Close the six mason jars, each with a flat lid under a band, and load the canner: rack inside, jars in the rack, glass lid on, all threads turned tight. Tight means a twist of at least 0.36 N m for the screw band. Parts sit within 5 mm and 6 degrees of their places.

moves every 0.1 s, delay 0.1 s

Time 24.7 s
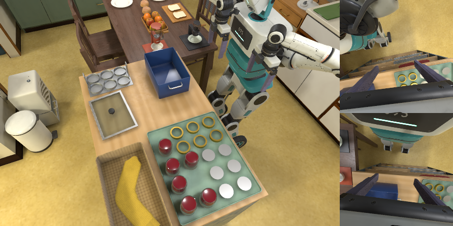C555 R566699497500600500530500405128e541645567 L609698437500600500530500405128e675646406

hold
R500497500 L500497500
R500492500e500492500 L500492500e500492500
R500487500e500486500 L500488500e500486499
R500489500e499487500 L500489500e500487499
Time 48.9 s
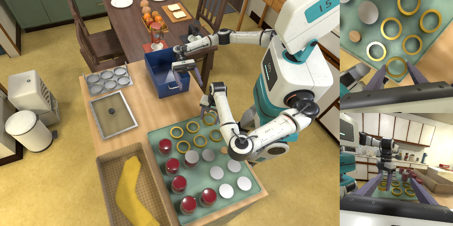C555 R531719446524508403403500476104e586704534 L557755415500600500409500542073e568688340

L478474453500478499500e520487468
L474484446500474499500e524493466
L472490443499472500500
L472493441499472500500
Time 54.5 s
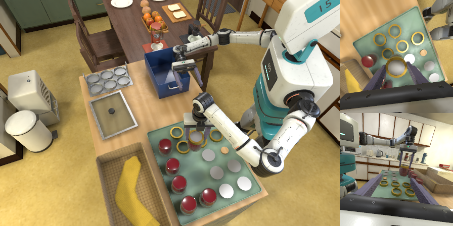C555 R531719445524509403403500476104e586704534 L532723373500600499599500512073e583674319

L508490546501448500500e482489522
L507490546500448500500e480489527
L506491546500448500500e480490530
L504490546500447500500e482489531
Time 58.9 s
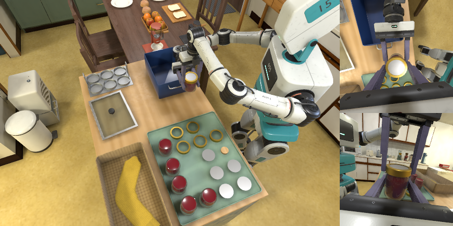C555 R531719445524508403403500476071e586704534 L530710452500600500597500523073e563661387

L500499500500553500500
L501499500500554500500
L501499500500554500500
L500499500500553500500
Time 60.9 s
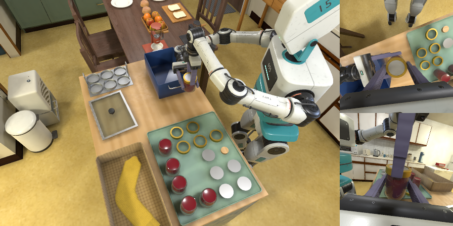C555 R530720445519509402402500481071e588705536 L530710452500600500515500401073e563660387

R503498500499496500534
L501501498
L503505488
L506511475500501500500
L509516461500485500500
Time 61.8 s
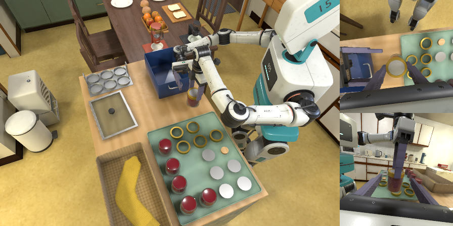C555 R531719445523508403403500477105e586705535 L536720431499600501544501410073e562667361

L544528475499466499500
L543534484499470499500e508510475
L535537491500476499500
L521531495500486499500
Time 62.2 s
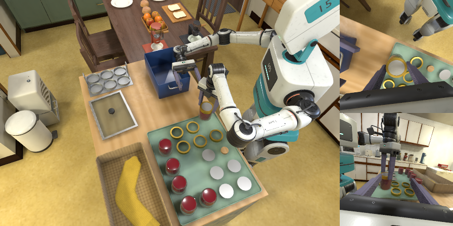C555 R531719445523508403403500477105e586705535 L553734419499600500581501442073e566672345

L509521498500494499500
L503510500
L501505500500500500511
L500501500500500500500
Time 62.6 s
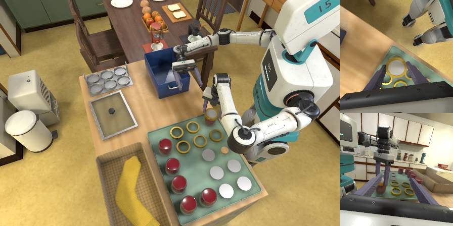C555 R531719445523508403403500477105e586705535 L559744418500600500589500454073e566677343

hold
hold
L500498500
R500500500 L500487500
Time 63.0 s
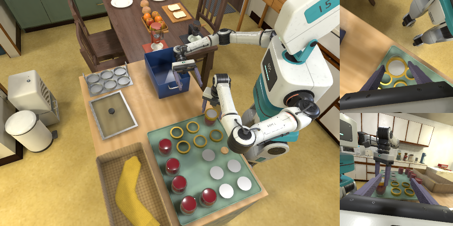C555 R531719445523508403403500477105e586705535 L559745418500600500589500454084e566677343

L501478497500498500500
L506481484500490500500
L511490470500480500500
L516501455500470500500
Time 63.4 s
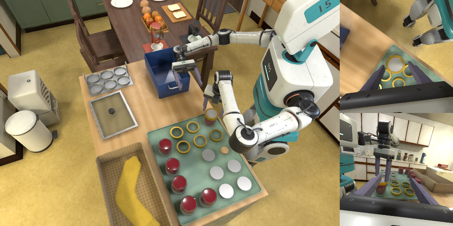C555 R531719446523508403403500477105e586705535 L560738415500600500592500460084e568674340

L519510445500464499500
L522515440500461499500e547507447
L522517439499460499500e555506449
L522517440499460499500
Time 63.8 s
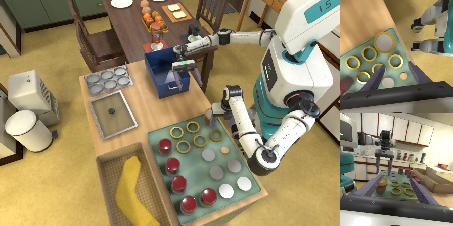C555 R531719445523508403403500477105e586705535 L568741393500600501599500510084e584676318

L522518440499460499500
L522518440499460500500
L521516443499462500500
L517513454499469499500
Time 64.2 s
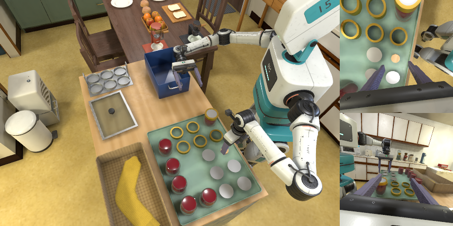C555 R531719445523508403403500477105e586705535 L577748366500600501575500566084e615680300

L512510466499478499500
L506505481499488500500
hold
hold
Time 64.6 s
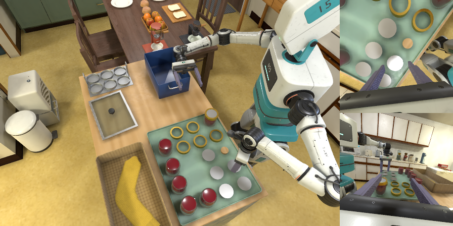C555 R531719445523508403403500477105e586705535 L583753351500600501548500588084e636680297

hold
hold
L498509499
L496518498
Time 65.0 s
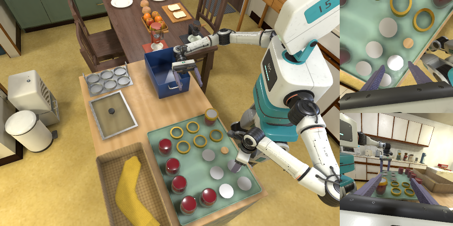C555 R531719445523508403403500477105e586705535 L583753351500600500547500588084e635680297

L497520499
L499516500
L500510500
L500504500500500500477
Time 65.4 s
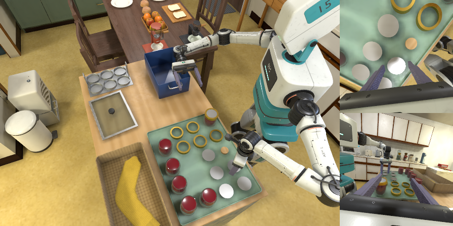C555 R531719445523508403403500477105e586705535 L582760350500600500548500588084e633681297

hold
hold
hold
hold
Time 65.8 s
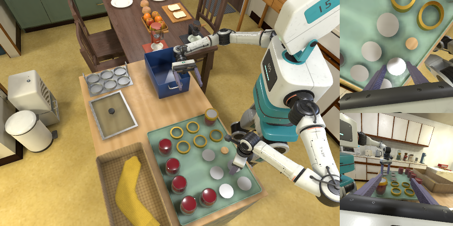C555 R531719445523508403403500477105e586705535 L582761350500600500548500588066e633681297

hold
L498498500500499500494
L491490499500496500500
L481482499500491500500
L464479499500482500500
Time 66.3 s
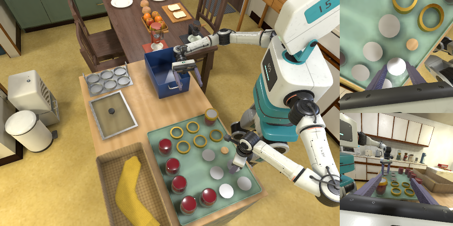C555 R531719445523508403403500477105e586705535 L580759350500600500545500589066e632681297

L449478497500474500500
L442480497500470500500e454496508
L439481497500469500500e454494513
Re500499500 L439482497499469501500e455493516
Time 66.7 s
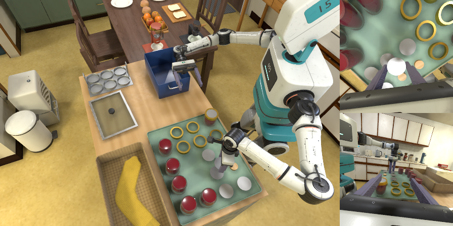C555 R531719445523508403403500477105e586705535 L560750349501600500511499599066e617680300

L438483497499469501500e457493519
L438482496499469501500
L439482497499468501500
L440483497499469501500
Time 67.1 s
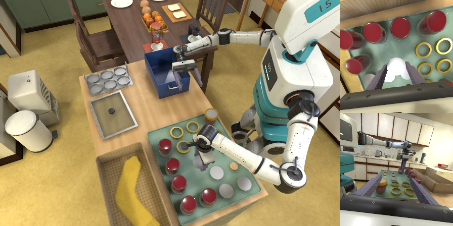C555 R531719445523508403403500477105e586704535 L533742348501600501464500593066e596677309

L442484496499471502500
L452487496499476502500
L465491497499482501500
L482496498499491501500
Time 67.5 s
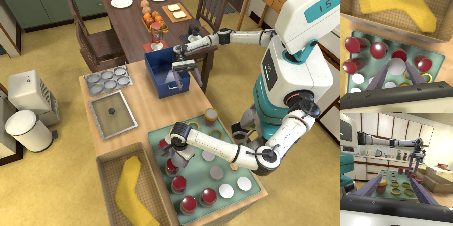C555 R531719445523508403403500477105e586704535 L509735347501600501428500570066e580674323

L494499499
L499500498499500501500
hold
hold
